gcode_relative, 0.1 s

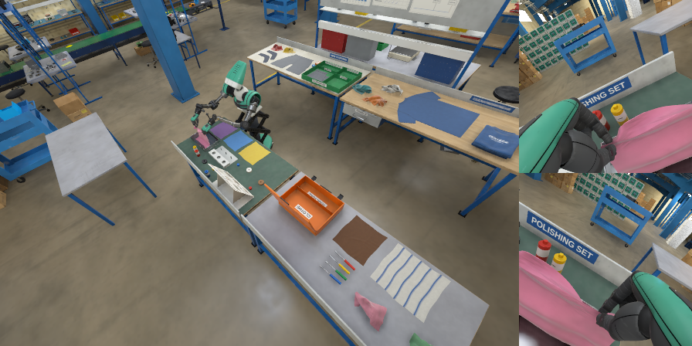R 662 -119 168, 19 19 -96, 98 4 20, 0, tips 15 45 124, 16 57 127, 6 45 63, -10 43 56, -22 42 51. L 672 70 170, 20 -22 -96, -98 -2 -20, 0, tips 16 -39 123, 16 -54 124, 7 -45 63, -11 -43 56, -22 -42 51. Base. Camera 1342 1902 1656, -36 -52 -78, -72 68 -12

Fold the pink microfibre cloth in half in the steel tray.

T1 G91 G1 X-4.8 Y0.2 Z-4.5
T2 G91 G1 X-4.7 Y0.6 Z-5.3
